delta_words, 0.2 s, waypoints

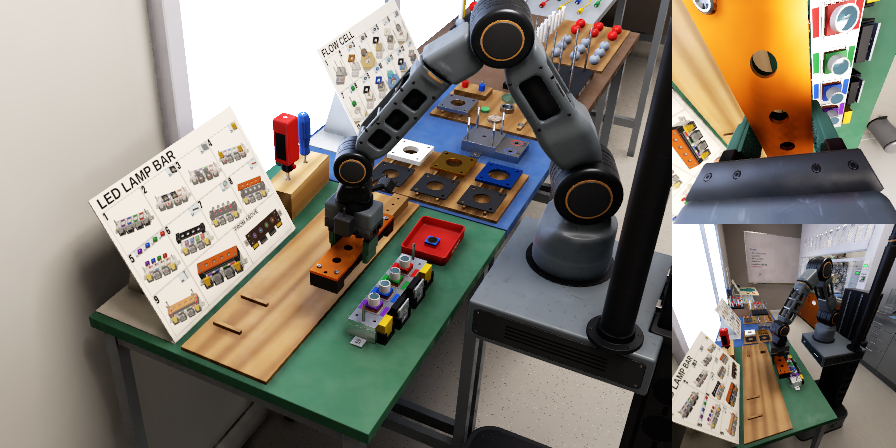R 30 913 1261, 0 100 0, 87 0 -49, 56. Base. Camera 1029, 0 56 83, 100 0 0

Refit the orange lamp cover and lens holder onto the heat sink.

R right 49 up 1 near 19 tipaway 0 close 10 B500500500
